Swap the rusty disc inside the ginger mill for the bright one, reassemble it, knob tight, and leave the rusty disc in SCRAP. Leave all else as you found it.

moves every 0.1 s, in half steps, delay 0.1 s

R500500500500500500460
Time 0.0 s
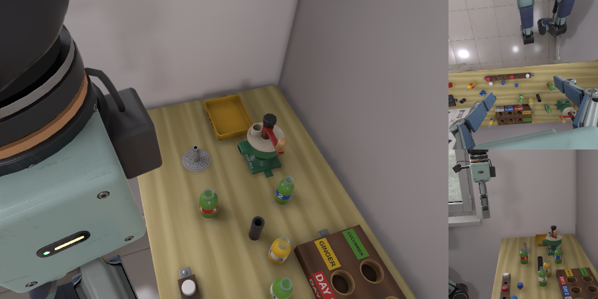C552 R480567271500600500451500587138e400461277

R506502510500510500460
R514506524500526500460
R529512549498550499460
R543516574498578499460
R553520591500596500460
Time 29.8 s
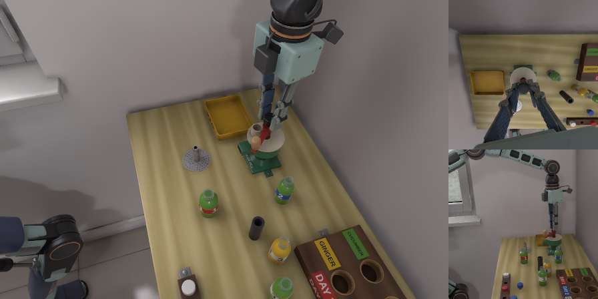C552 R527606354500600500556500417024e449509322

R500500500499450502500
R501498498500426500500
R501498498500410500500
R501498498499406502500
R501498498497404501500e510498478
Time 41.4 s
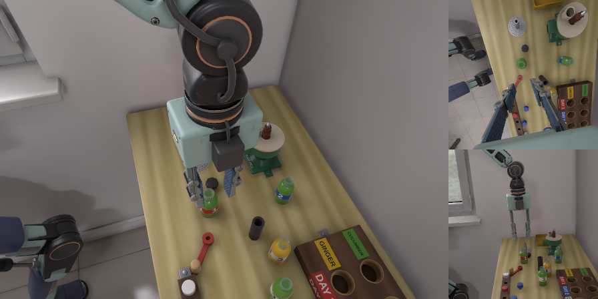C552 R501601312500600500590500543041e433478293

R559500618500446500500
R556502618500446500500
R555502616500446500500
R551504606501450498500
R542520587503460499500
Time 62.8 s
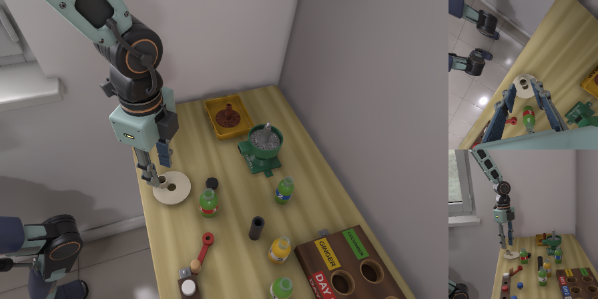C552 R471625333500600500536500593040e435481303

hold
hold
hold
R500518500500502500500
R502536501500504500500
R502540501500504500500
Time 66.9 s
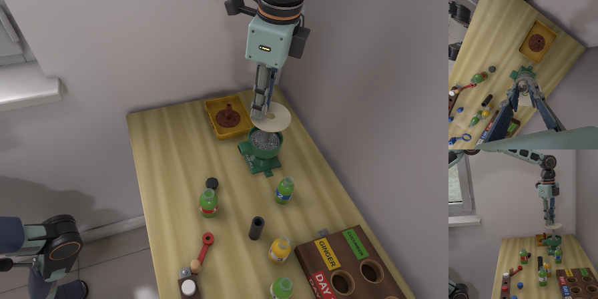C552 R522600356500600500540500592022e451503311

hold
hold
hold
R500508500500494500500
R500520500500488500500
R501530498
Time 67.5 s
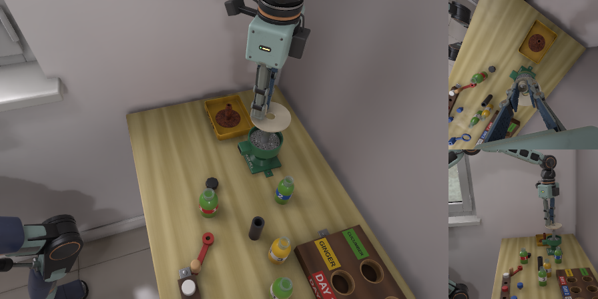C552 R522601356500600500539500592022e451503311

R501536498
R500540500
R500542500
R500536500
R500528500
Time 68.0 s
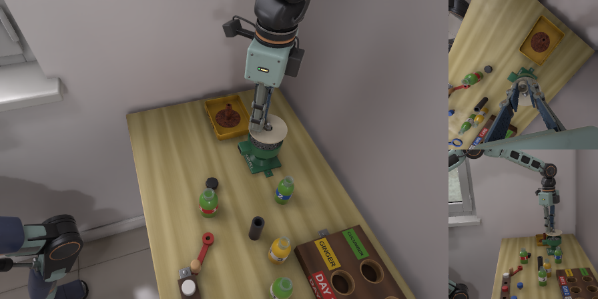C552 R522610356500600500535500593022e454507312

R500520500
R500518500
R500512500
hold
hold
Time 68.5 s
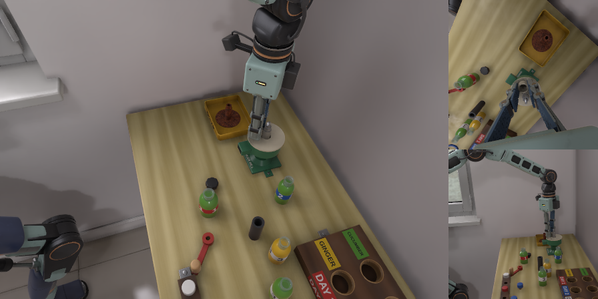C552 R522616356500600500536500593022e455510312

R499502502500498500515
hold
hold
hold
hold
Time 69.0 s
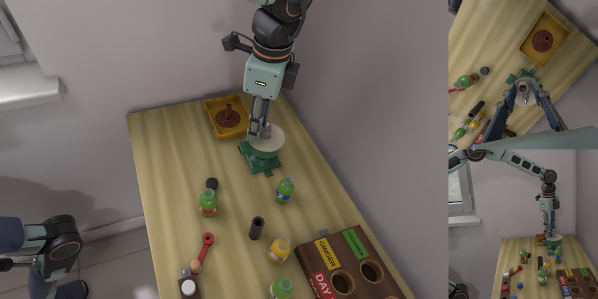C552 R522616356500600500535500594038e455510313

hold
R500480500
R501456498500502500500
R499430497500504500500
R494420490500508500503
R483440465500528500500e477448473
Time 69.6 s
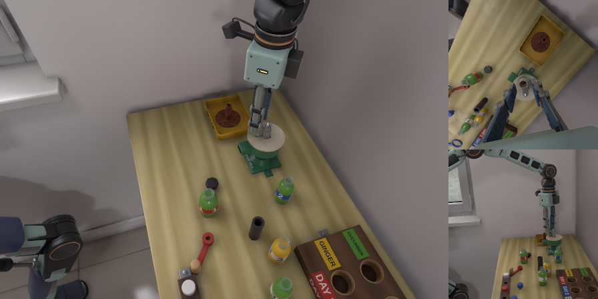C552 R522608356500600500536500593038e453506312

R472472437500552500500e473440463
R459494411500574500500
R449500394500590500500
R444504386502596501500
R443506383501598503500
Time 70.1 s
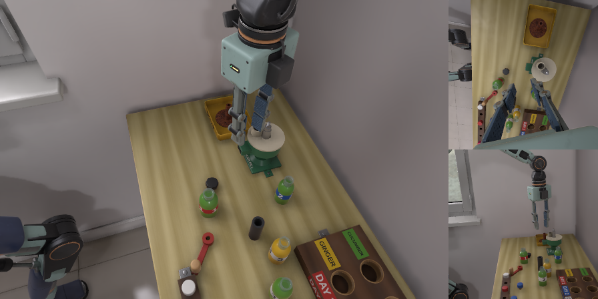C552 R513600338501600500578499562041e443488303

R445508384499598502500
R447512388499594502500
R455532407499578502500
R468560432499558502500
R482588467499532502500
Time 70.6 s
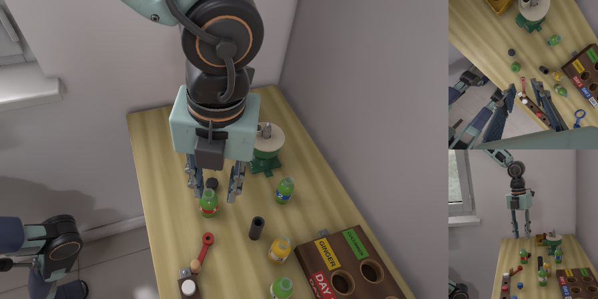C552 R499604308500600501598500481041e433477296

R492600486e549544503
R499580497e543540502
R500550500498500499500
R500522500
R499508502
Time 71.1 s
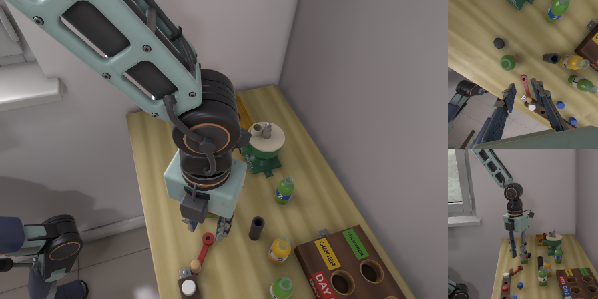C552 R497624303500600500594500466041e442486297

hold
hold
hold
R500514500
R502530501
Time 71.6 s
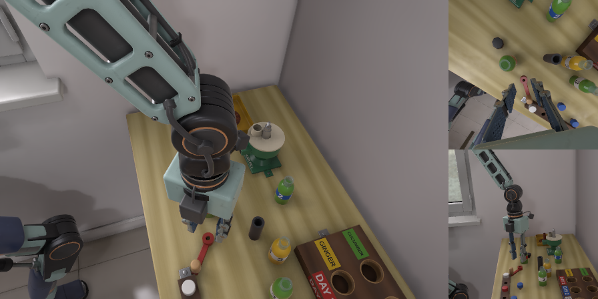C552 R497626303500600500594500466041e443486297

R503544502
R503548502500498500500
R502538501
R502524501
R500510500
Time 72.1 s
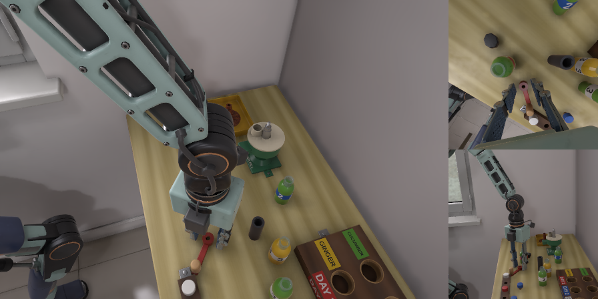C552 R497636303500600500594500467041e448493298

hold
hold
R500500500500500500460
hold
hold
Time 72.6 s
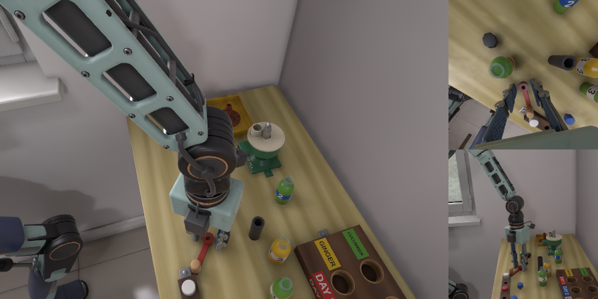C552 R497637303500600500594500467033e449494298

hold
hold
hold
hold
hold
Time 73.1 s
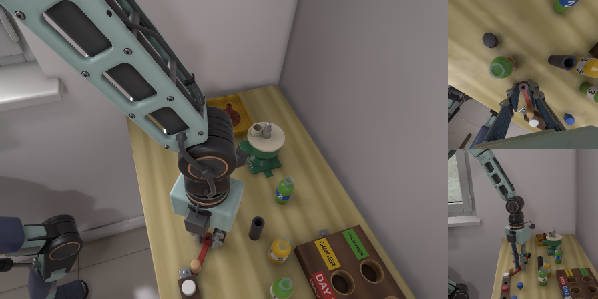C552 R497637303500600500594500467022e449494298

R500480500
R500454500
R500420500
R502396501
R504378505e439438485
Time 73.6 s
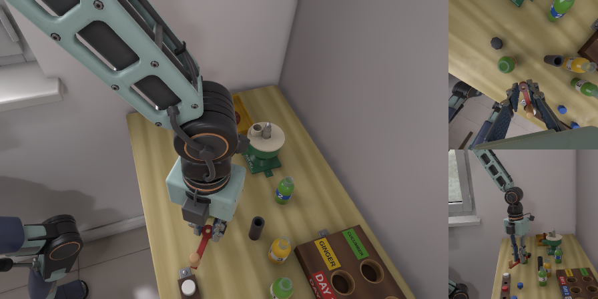C552 R497628303500600500594500467022e444488298

R506378513500496500500
R522400538500486500500
R541430565499476502500
R558462592499466502500
R563486606499462502500
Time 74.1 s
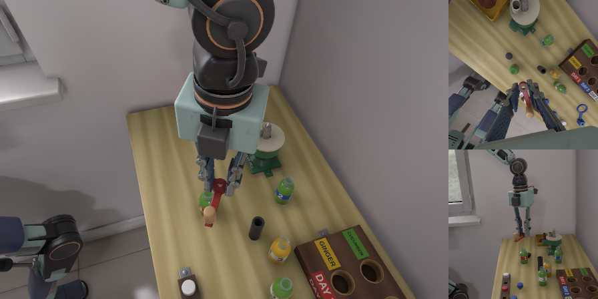C552 R502600311500600500597500477022e433477297

R565500612500460500500
R566502613501458498500
R565502607501460498500
R562502603501462498500
R549506582501470498500
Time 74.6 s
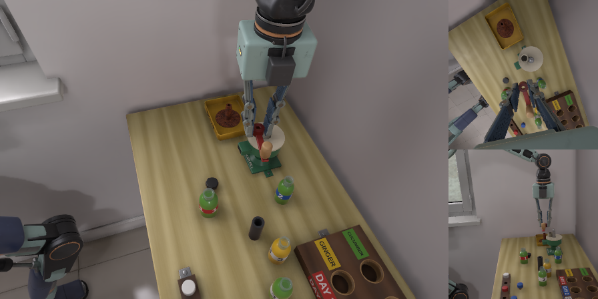C552 R521598343499600499599501517022e445494309

R536510558502480497500
R520518530504490498500
R507526511
R502520501
hold
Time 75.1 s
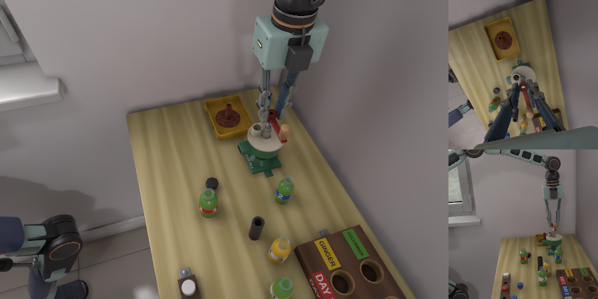C552 R527603354500600500595500530022e452507316

hold
hold
hold
R500512500
R499522502
R499528502
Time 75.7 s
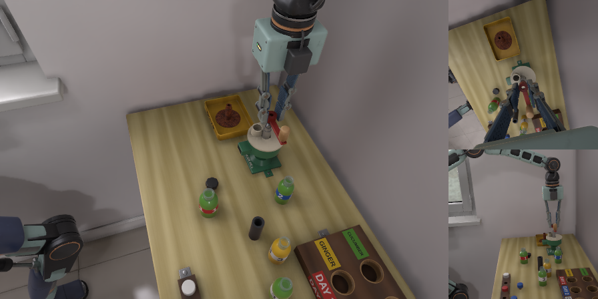C552 R527604354500600500596500530022e452508316

R500526500
R500526500
R500522500
hold
hold
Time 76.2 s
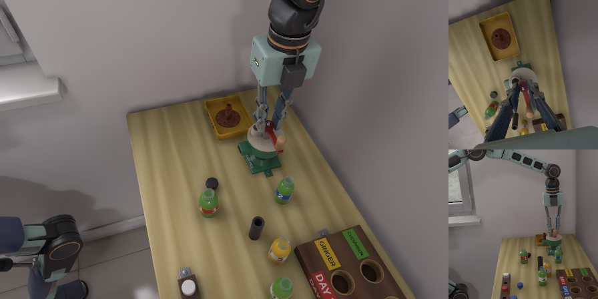C552 R527611354500600500596500530022e453511317

R500502500500500500515
hold
hold
hold
hold
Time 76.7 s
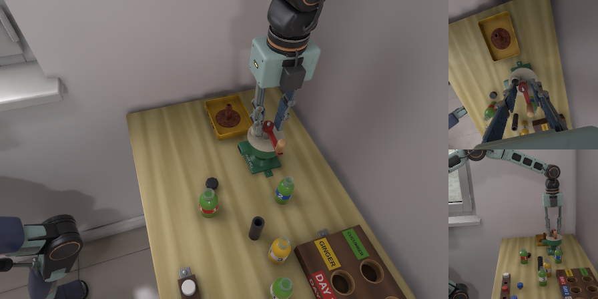C552 R527611354500600500596500530037e453511317

hold
R500480500
R500460500500496500500
R495446497500484500500
R487448490499466502506e490466478
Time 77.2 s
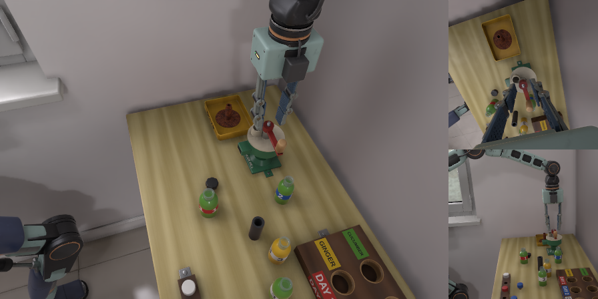C552 R527606354500600500595500532037e452509316

R476464481499434502500e489460468
R467488476500408500500e487456462
R464502474499396502500e488462461
R462502473499394502500e489466459
R462504473499394502500e490468457
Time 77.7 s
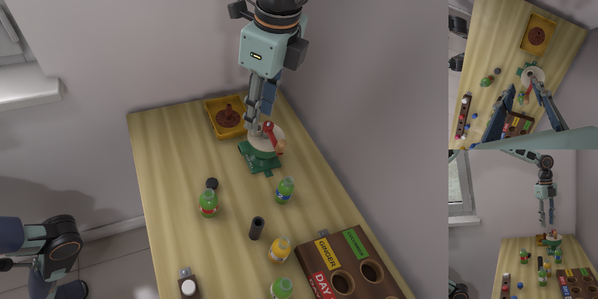C552 R519600349500600500548500588043e449498308

R462502473499394502500e490472457
R462502473499394502500e491474456
R462504473499394502500
R462504473499394502500
R462504473499394502500
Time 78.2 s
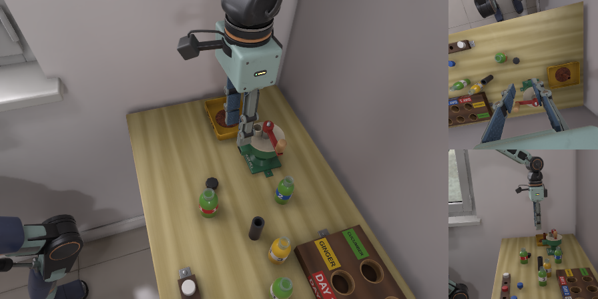C552 R510600342500600500462500592043e446490296

R463508472499394502500
R465516473499396502500
R467542476499406502500e510508459
R473568482499426502500
R484592491499456502500
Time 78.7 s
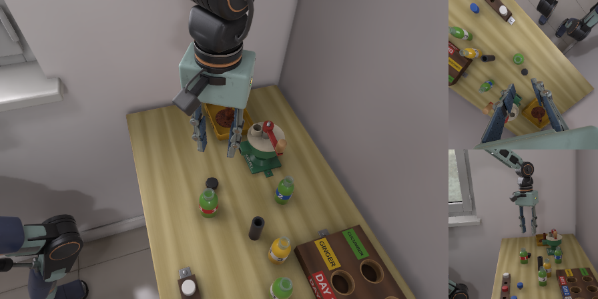C552 R499607334500600500401500515043e445487285

R495596497500484500500
R498576499
R500546500
R500520500
hold
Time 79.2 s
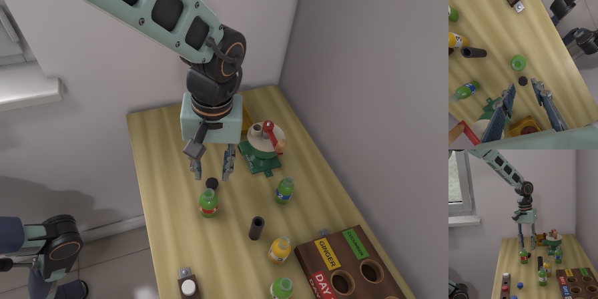C552 R498626334500600500400500502043e453497286

hold
hold
R500500500
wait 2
R500514500
R500528500
R502540501
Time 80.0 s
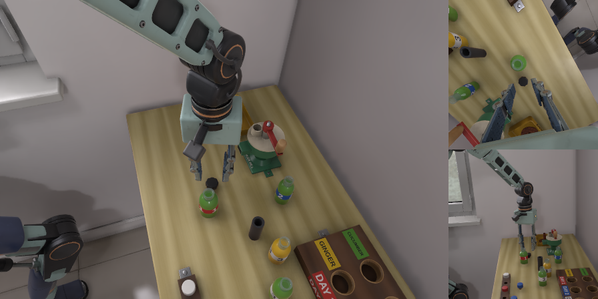C552 R498627334500600500400500502043e454498287

R502542501
R502534501
R500520500
R500508500
hold
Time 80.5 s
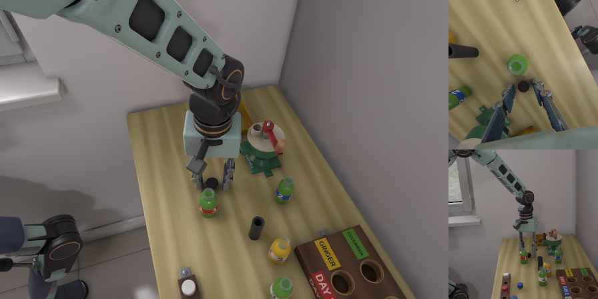C552 R498636334500600500400500502043e457503289

hold
R500500500500500500460
R500500500500500500460
R500500500500500500460
R500500500500500500464
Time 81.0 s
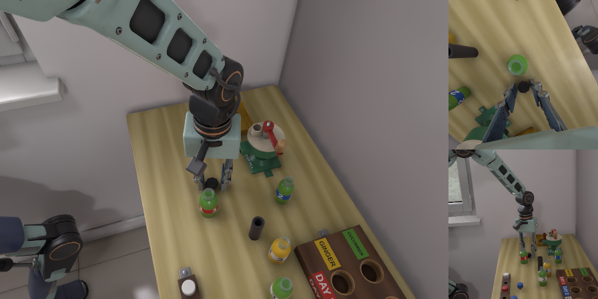C552 R498637334500600500400500502030e457503289

hold
hold
hold
hold
R500480500
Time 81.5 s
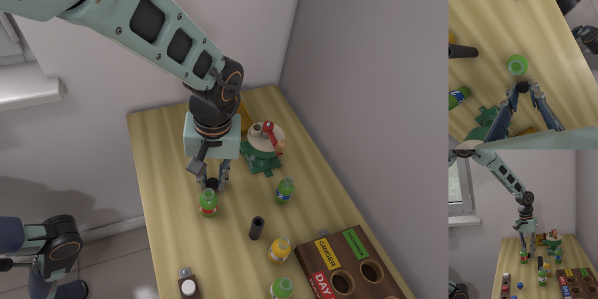C552 R498637334500600500400500502024e457503289

R500456500
R500420500
R500394500e465446473
R502376501501496503500
R505378503501486503500
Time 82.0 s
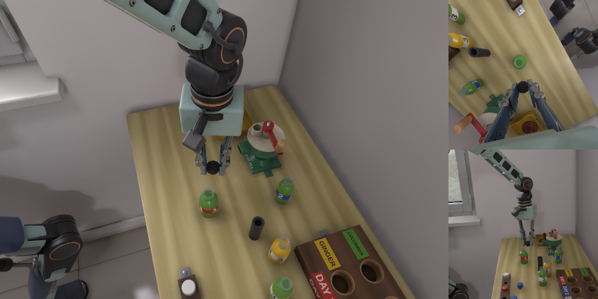C552 R498617334501600500400501501024e451494285

R519398516499454502500
R534422525499422502500
R545456531499402502500
R548482533500394500500
R551498536500390500500
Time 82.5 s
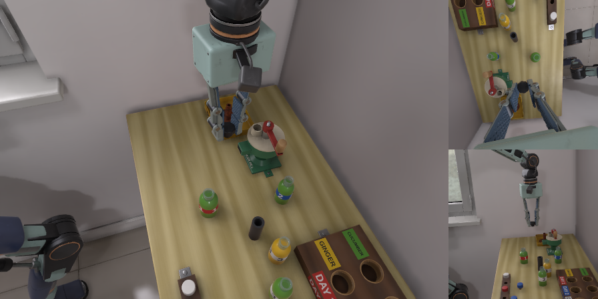C552 R506596339499600500417500444024e449491281

R551502536500390500500
R550502534500390500500e538562515
R548500533501390498500e535562520
R548502533501390498500e530560529
R545502533500392500500e524558537
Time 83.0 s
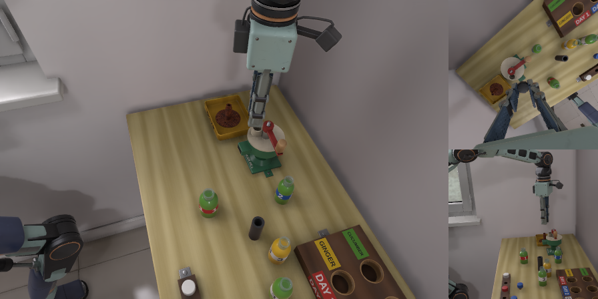C552 R518596348499600500495500400024e459507285

R538510529500410500500e517550538
R531520523501430498500e512542530
R516528512499462497500e508528514
R505532503
R500522500501498498500
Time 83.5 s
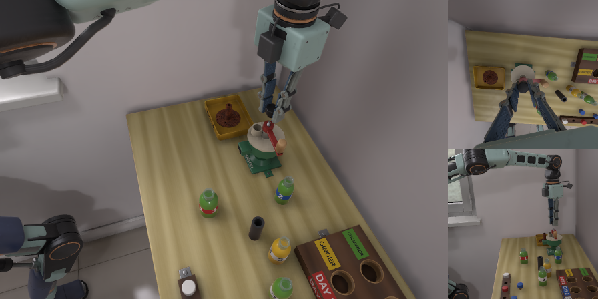C552 R527601354500600500563500422024e464520294

hold
hold
hold
hold
R500506500
R498514499
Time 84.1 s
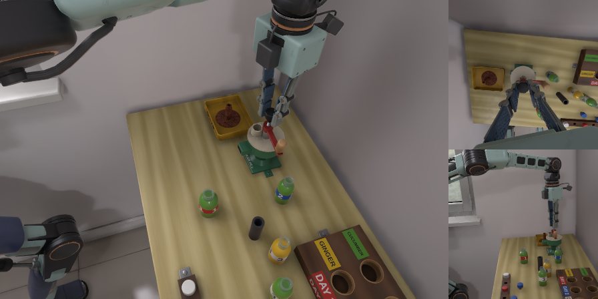C552 R527603354500600500563500423024e464521293

R498518499
R501516498500504500500
R500510500500528500500
R502504501500558500500
R502504501498582499500
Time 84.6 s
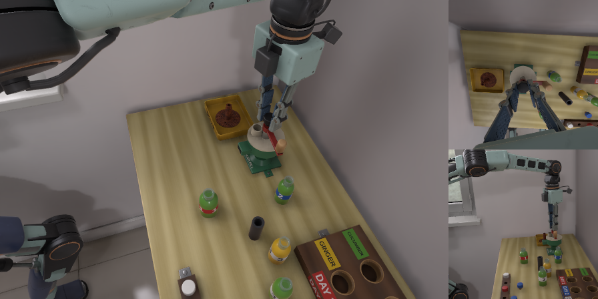C552 R527606354499600501556501417024e465522293

R502504501498598499500
R502504501498604499500
R500504500498606499500e497492512
R501504498498608499500
R501504498498606499500
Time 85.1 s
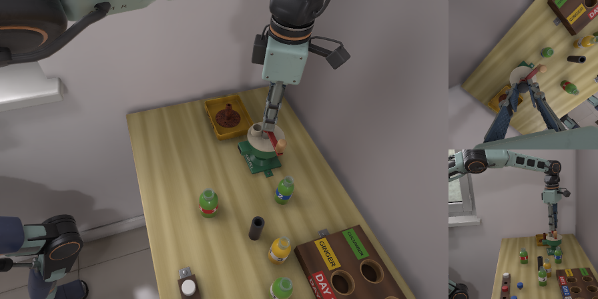C552 R527606354500600501473501404024e463519295

R501504498497606501500
R501504498497606501500
R501504498498608499500
R501504498500606500500e496494511
R501504498500606500500
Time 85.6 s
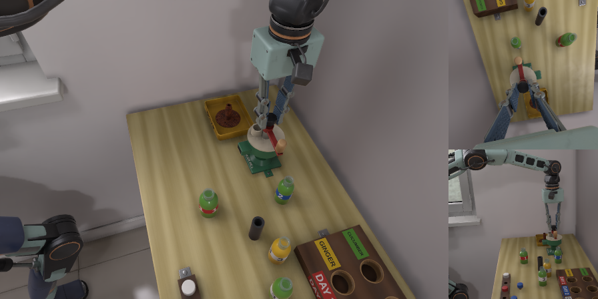C552 R527606354500600501405500470024e461515299

R499504497500606500500
R499504497500606500500
R499504497500606500500
R498504499500608500500
R498504499500606500500e496494511
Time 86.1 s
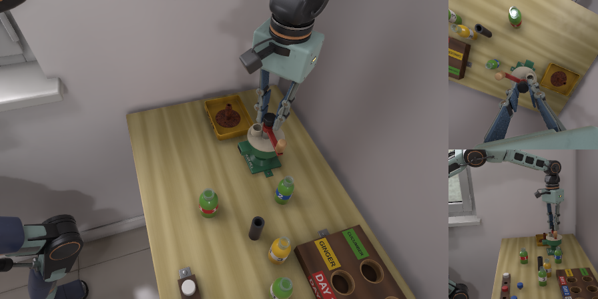C552 R527606354500600500422500563024e459513303

R498504499500604500500
R498504499500606500500
R498504499500606500500
R498504499501606498500
R497504501501606498500
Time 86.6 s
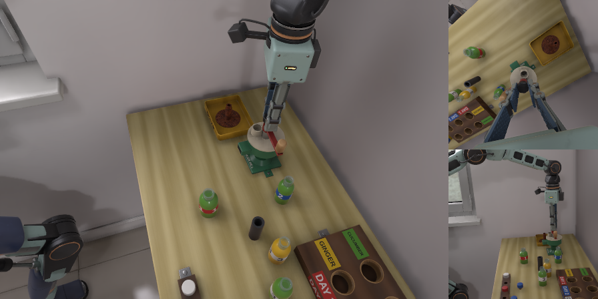C552 R527606354500600500509500600024e458511307

R497504501500606500500
R499504502501606498500e492496514
R499504502501606498500
R499504502501606498500
R499504502501606498500
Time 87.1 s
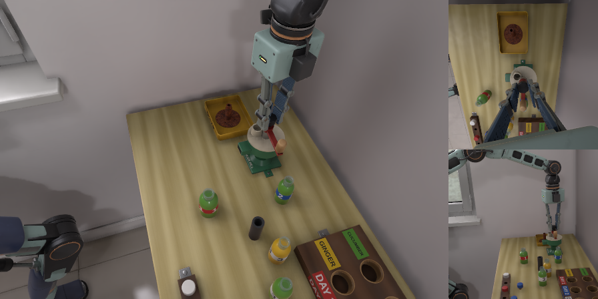C552 R527606354499600500588501547024e455510311

R499504502501606498500
R499504502499604497500
R501504503499604497500
R501504503499604497500e491496516
R501504503499592497500
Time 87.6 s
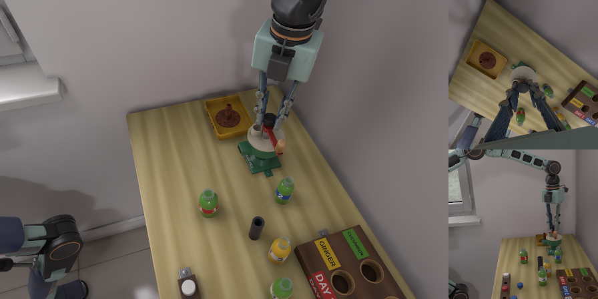C552 R527606354499600500589501454024e453510316

R501504503499574497500
R501504503499542497500e489498519
R501504503499516497500
hold
hold
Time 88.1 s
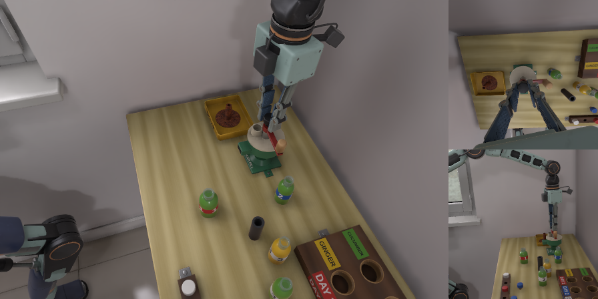C552 R527606354499600501552501415024e451509319

R501504503498500499512
hold
hold
R500498500
R500498500500494500500
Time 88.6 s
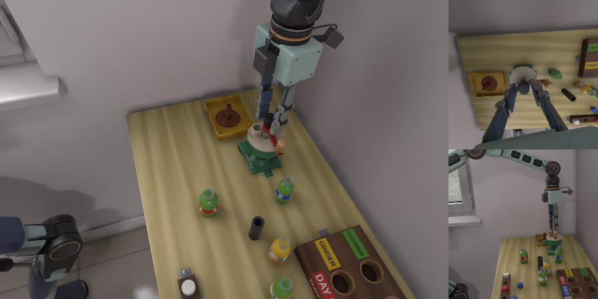C552 R527607354499600500552500414036e451510320

R500500500500470500500
R500500500500442500500
R500500500500418500500
R500500500500404500500
R500500500500398500500
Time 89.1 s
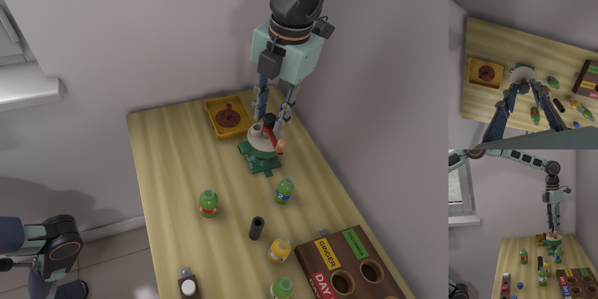C552 R527607354500600500580500441036e452509318

R500498500500396500500
R501500498499394502500
R500500500499396502500
R500500500500396500500e513502478
R500500500500396500500
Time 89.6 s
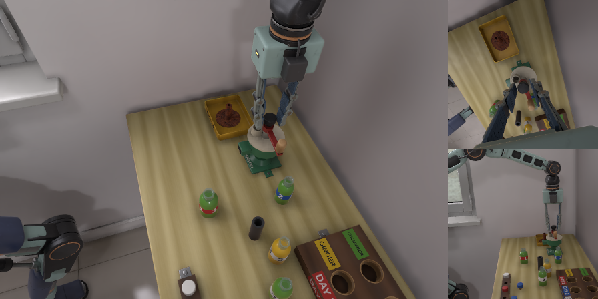C552 R527607354500600500594500533036e454509314

R501500498500396500500
R500500500499394502500
R500498500499394502500
R500500500500396500500
R500500500500396500500
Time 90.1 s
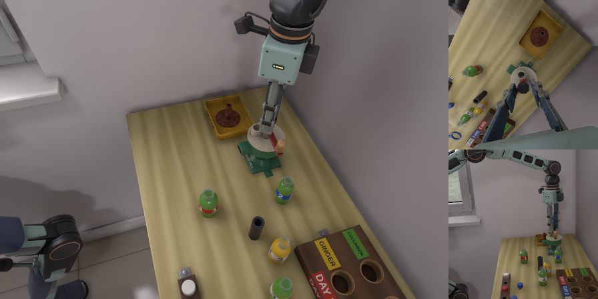C552 R527606354500600500524500597036e456510309

R500500500499396502500e511512481
R500500500499394502500
R501500498500394500500
R500498500500394500500
R500500500499396502500
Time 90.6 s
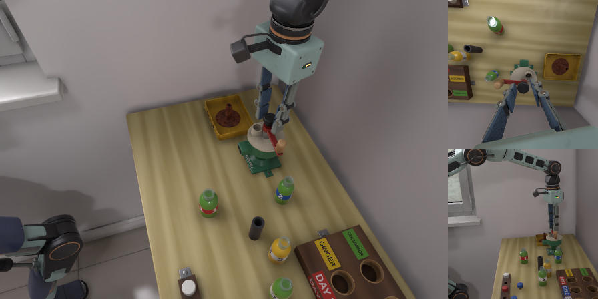C552 R527606354500600500433500574036e459512304

R500502500499396502500
R500500500500396500500
R500500500500396500500e510512483
R500500500500396500500
R500500500499394502500
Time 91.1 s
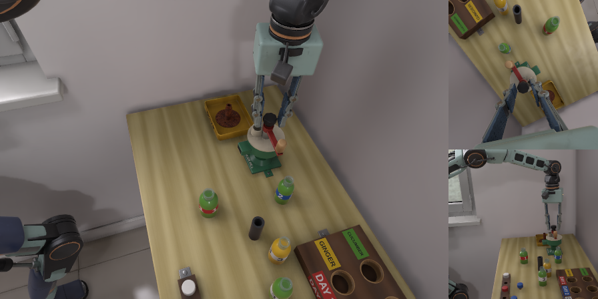C552 R527606354500600500401500486036e461515300

R499500502499394502500
R502500501500396500500
R501500498500396500500
R498500499500394500500e508512486
R499500502499394502500
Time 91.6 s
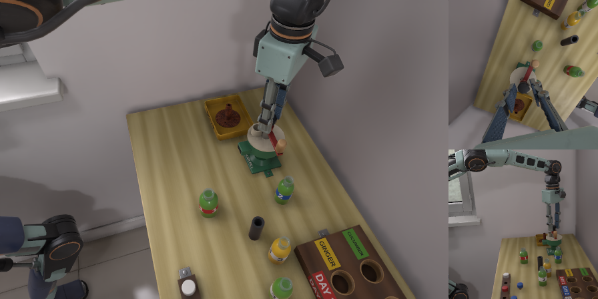C552 R527606354500600500457500410036e463517297

R500500500500396500500
R500500500500398500500
R500500500500410500500
R500500500500428500500e508512493
R500500500500458500500
